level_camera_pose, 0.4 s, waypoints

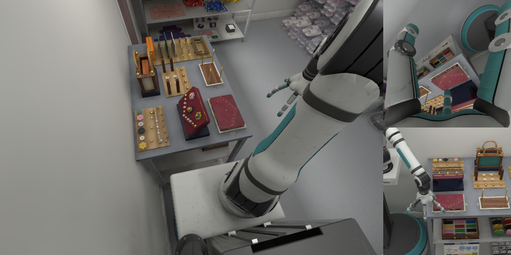R 436 592 474, 0 100 0, -98 0 -21, 158, tips 0 -90 147, 112 -37 130, 53 73 147, -53 73 147, -112 -37 130. Base. Head -12 60. Camera 825, 0 87 50, 100 0 0
R609648368500600500402500479158t500500500i500500500m500500500r500500500l500500500 B500500500 E500500

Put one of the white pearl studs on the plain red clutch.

R602646367500600500402500480141t500513500i501500500m492490500r508490500l499500500
